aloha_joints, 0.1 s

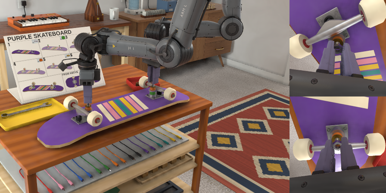R joints -12 0 -19 103 -68 -95 -160, 272 -66 862, 0 0 -100, 91 -41 0, 16. L joints 8 0 -16 84 70 -93 151, 433 222 861, 0 0 -100, 41 -91 0, 16. Torso joints 663. Base. Camera -144 1296 1411, 29 -87 -40, -94 -33 4
[0.132, 0.004, -0.288, 1.460, 1.225, -1.618, 2.627, 0.17, -0.210, -0.007, -0.328, 1.797, -1.188, -1.654, -2.785, 0.17, 0.663, 0.000, 0.000, 0.000]

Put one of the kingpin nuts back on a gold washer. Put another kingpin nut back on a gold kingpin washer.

[0.128, -0.021, -0.260, 1.448, 1.213, -1.586, 2.615, 0.00, -0.195, 0.022, -0.356, 1.779, -1.182, -1.623, -2.758, 0.00, 0.663, 0.000, 0.000, 0.000]
